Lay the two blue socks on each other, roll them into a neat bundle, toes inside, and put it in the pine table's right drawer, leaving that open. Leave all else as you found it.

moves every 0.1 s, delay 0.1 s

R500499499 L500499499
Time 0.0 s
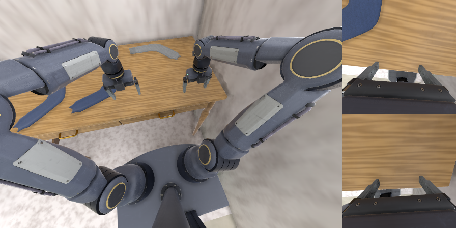C561 R535628357500600500597500526110e571539295 L448619339500600500597500526110e430536267

B501502500
B502508502
L499500499 B504515504
B507523505
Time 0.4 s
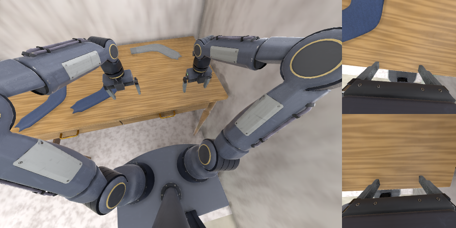C561 R535628357500600500597500526110e571539295 L448619339500600500597500526110e430536267

B510531507
B512538509
B513544510
B514549511
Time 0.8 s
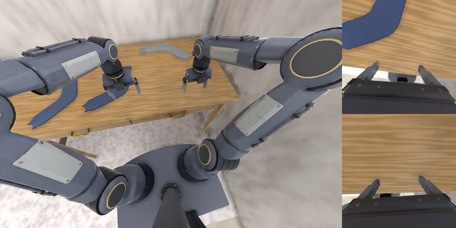C561 R534628357500600500597500526110e573539294 L448619339500600500597500526110e432536267

B516554513
B518559514
B519563514
B519564515
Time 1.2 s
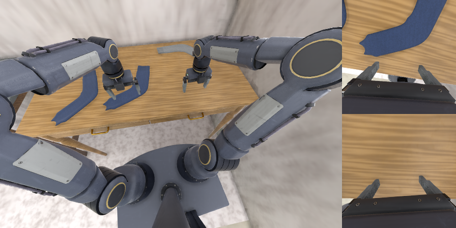C561 R535628357500600500597500526110e574539294 L448619339500600500597500526110e434536267

B519566515
B519568515
B520568516
B520568516
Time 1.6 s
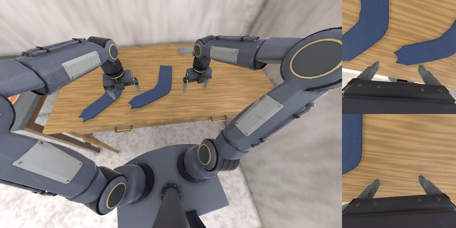C561 R535628357500600500597500526110e575539294 L448619339500600500597500526110e434536267

B520566515
B519564515
B517559514
B516554512
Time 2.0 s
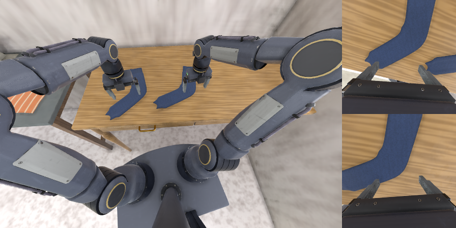C561 R535628357500600500597500526110e575539294 L448619339500600500597500526110e434536267

B515550511
B513545511
B511538509
B510531507
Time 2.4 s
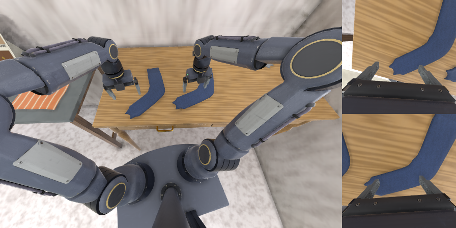C561 R535628357500600500597500526110e574539294 L448619339500600500597500526110e433536267

B508524506
B505516504
B502508502
hold
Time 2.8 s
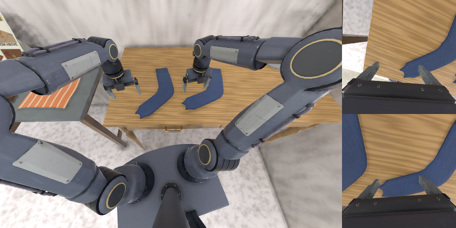C561 R535628357500600500597500526110e572539295 L448619339500600500597500526110e431536267

hold
hold
hold
hold
R502499502500503500500 L504500499500505500500
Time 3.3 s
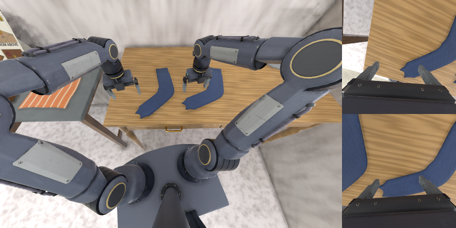C561 R535628357500600500597500526110e571539295 L448619339500600500597500526110e430536267

R505499505500507500491 L509501499500510500491
R509499509500513500500 L517502499500518500500
R512499512500518500483 L523502500500525500484
R514499515500521500500 L527502500500529500500
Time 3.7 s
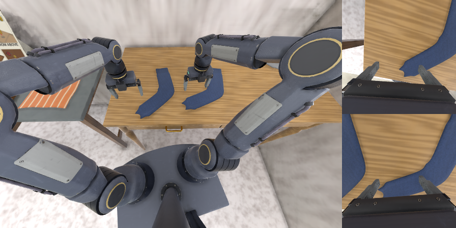C561 R537628360500600500599500515103e571539296 L452620339500600500599500511110e430536268

R515499516500522500492 L528503500500531500480
R515499516500522500500 L528503499500532500500
R515499516501522500493 L528503499500531499493
R515499517501521499500 L528503500501531499500
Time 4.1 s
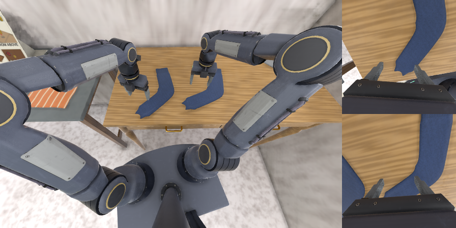C561 R543628367500600499598500483085e570541299 L464621339499600499594500465086e433537272

R514499517500521499492 L528503500501531500493
R514499516500522500500 L528503500500531500500
R515499516500522500493 L528503499500531500493
R515498516501522500500 L528503499500531500500
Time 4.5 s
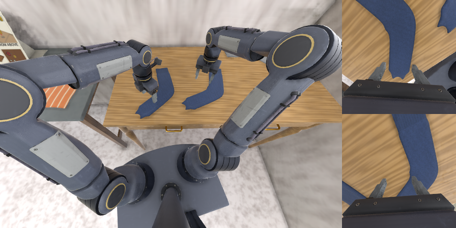C561 R550628374500600499587500452070e570542304 L476623339500600500567500426072e436539277

R514499516501522500492 L527503499500531500492
R514499516500521500500 L527503499500531499500
R515499516500521499493 L528503500500531499493
R515498516500522499500 L529503500500531500500
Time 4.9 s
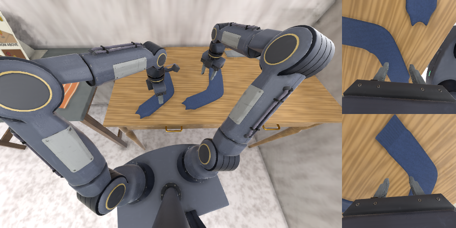C561 R556628382500600500567500426055e569545309 L488624339500600500526500403057e439541283

R515499517500522500492 L529503500501532500493
R514499516501522500500 L527503499500531499500
R514499516501522500493 L527503499500530499491
R514500516500521500500 L528503499500531500500
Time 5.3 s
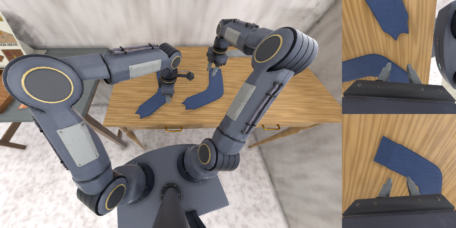C561 R563628389500600500538500408040e568548314 L501626340500600499478499402043e445545290

R515502516500520500500 L529505500501531500500
R516505517501519499500 L530507500500530499500
R515507517501518499500 L532509499500529499500
R515509517500517500500 L533511499501528500500
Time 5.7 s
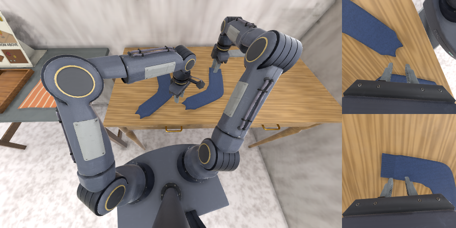C561 R570629397500600500508500400033e567553321 L514628340500600499437499423034e451551297

R514509516500515500500 L532511499501526500500
R510507511500511500500 L523508500500519500500
R506504507501507500500 L515506499500512500500
R503501503501503499500 L507502499500506499500
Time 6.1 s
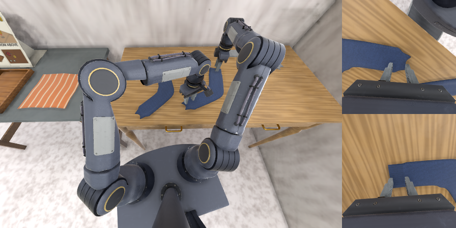C561 R576633404500600499486499401033e567560327 L527633340499600500413499451034e461557302

hold
R499499499500500500500
hold
hold
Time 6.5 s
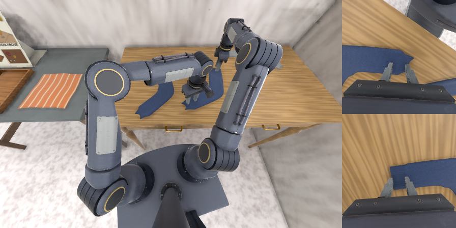C561 R577634405500600500483500401033e567561328 L529634340500600499410500456034e462558303

hold
R498498498 L499499498
R498497498
L499499498
hold
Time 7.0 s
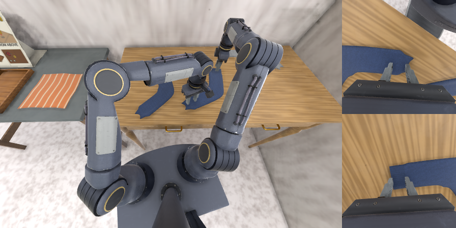C561 R576634405500600500483500401033e567560328 L529634340500600499410500456034e462558303

L499499499
hold
R499500499 L499500499
R499502499 L499503499
R498504499 L500505499
R498505499 L500505500
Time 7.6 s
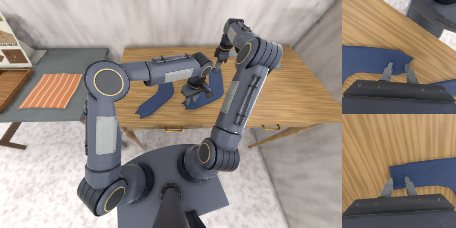C561 R576634405500600500483500401033e567560328 L529635340500600499410500456034e462558303

R498505498500499500500 L499504499
R499504498 L499505499
R500504499 L500505499
R500504499 L500505499
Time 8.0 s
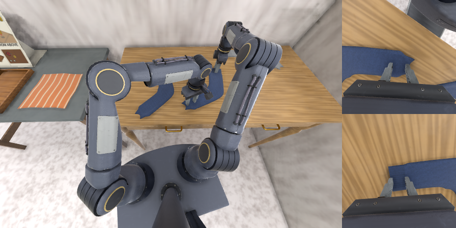C561 R576637405500600500484500401033e567561329 L529637340500600499410500456034e462559304

R499505499 L499505499
R499505499e504503501 L499505499
R500505499 L499505499
R499499499 L499499499
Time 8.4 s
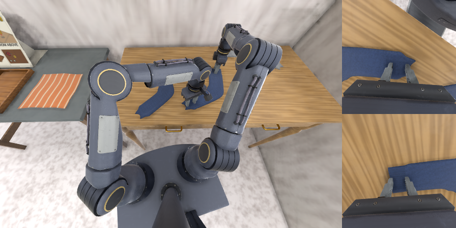C561 R576639405500600500484500401033e568562329 L529639340500600500410500456034e462560304

hold
hold
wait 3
R499501499500500500486 L499501499501499500490
R499502498500500500490 L500502499501499500490
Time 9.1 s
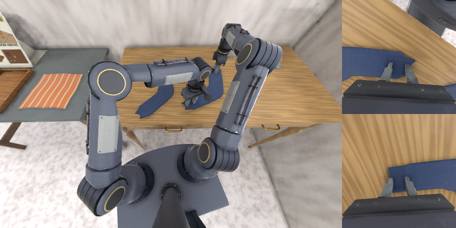C561 R576639405500600500484500401033e568562329 L529639340500600499410500456034e462560304

R499502495500500500490 L503502501500500500490
R498502492500500500490 L506502502
R498502491500500500490 L507502503500500500490
R498502491500500500491 L506502502500500500490
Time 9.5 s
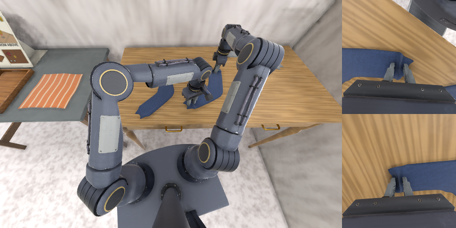C561 R576639404500600500484500401019e568560328 L530639341500600500411500455024e464560305

R499502493499500500490 L504502501500500500490
R500502496499500500490 L502502500500501500490
R500502498499500500490 L500502499500501500490
R500502498500500500494 L499502499500500500493
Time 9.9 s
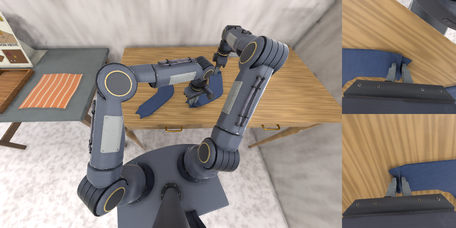C561 R575639402500600500484500401012e568559326 L532639342500600500410500455015e465562305

R500502499500500500494 L499502499500500500494
hold
R499502498
hold
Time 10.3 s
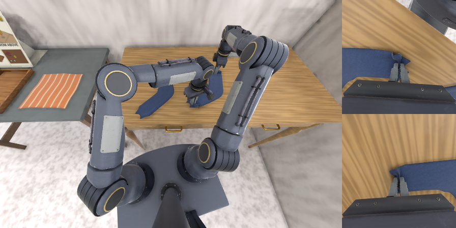C561 R575639402500600500484500401005e568559326 L532639342501600500410501456005e465562305

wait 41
R500501498 L499501499
R500496498 L500496498
R501489498 L500489498500500501495
R501480497 L501480497
R502475497 L502476497
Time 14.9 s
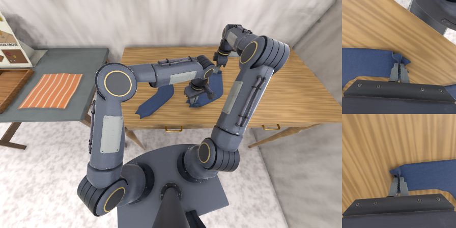C561 R575637401500600500484500401005e568558325 L532637341500600500410500456005e465561304

R502477498 L502478497
R501482498 L501482497
R500489498 L500489498
hold
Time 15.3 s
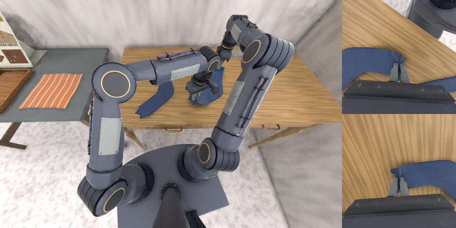C561 R576628401500600500484500401005e568556323 L533628341500600500410500456004e466558302

hold
hold
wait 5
R493499499500499500500 L494499498500499499500
R484499498500498500500 L487499496500497499500
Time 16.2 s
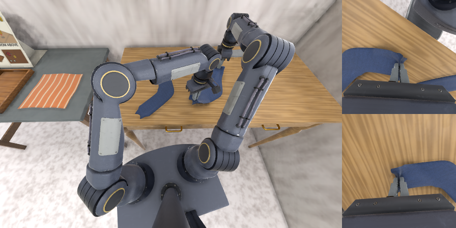C561 R576627400500600500484500401005e568556323 L533627341500600500410500456003e466558302

R470498498500496500500 L477499494500495500500
R461498498500495499500 L470499492500494500500
R454499498500494499500 L464499490500494500500
R452499498500494500500 L462499490500493500500
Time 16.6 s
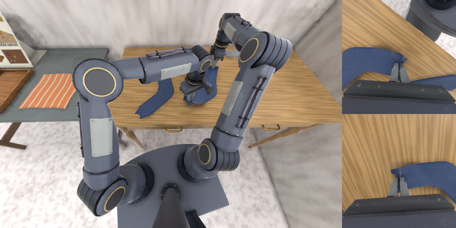C561 R565627400500600499489500401005e564554323 L524627339500600500413500450003e458554300

R452499498501494501500 L462499490500493500500
R452499498501494500500 L462499490500493500500
R452499497500494500500 L462499490500493500500
R452499497500494500500 L463499490499493500500
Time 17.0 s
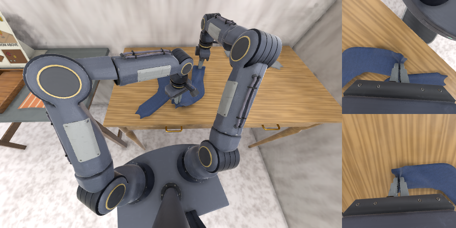C561 R544627400500600500498500400005e556553324 L508627335500600500419500441003e444548293

R452499498500494500500 L462499490499493500500
R451500498500493500500 L461499490500493500500
R452499498500494500500 L463500490500493500500
R451499498500494501500 L464501491500493500500
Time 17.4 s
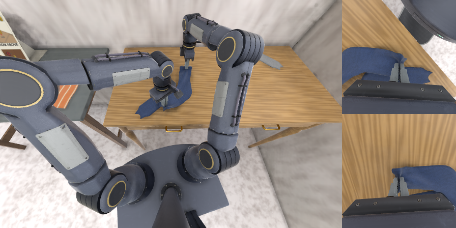C561 R523627399501600500508500400005e548554326 L492627331501600500426500433003e433543285

R453500499500494501500 L467503495500495501500
R455502499500494500500 L471506498500497501500
R461506501501496500500 L476509501
R469509503501498500500 L480511504
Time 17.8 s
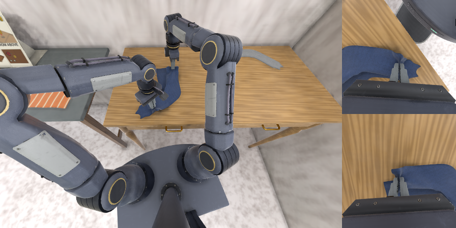C561 R503628399500600499517499401005e537558330 L477629329500600500431500427003e426541278

R475512504 L484512504
R478514504 L486512503
R484515504 L489512502
R489513503 L493511502
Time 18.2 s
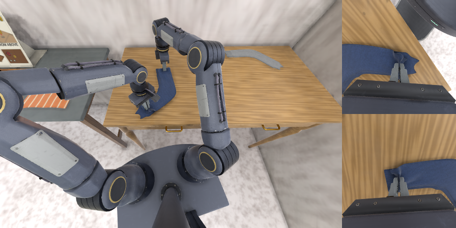C561 R491633401501600500518500402005e529564333 L470634330500600500431500427003e423542277

R493510502 L496508501
R496506500 L497504500
R498503499
hold
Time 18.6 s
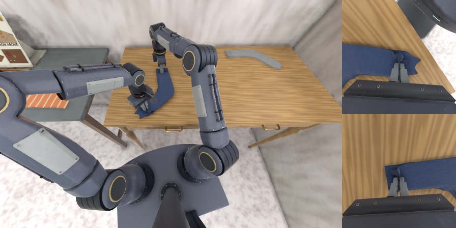C561 R487638402501600500518500402005e526567335 L468638331500600500431500428003e422543279

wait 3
L500500500
R501500500 L501500500
R502500500
hold
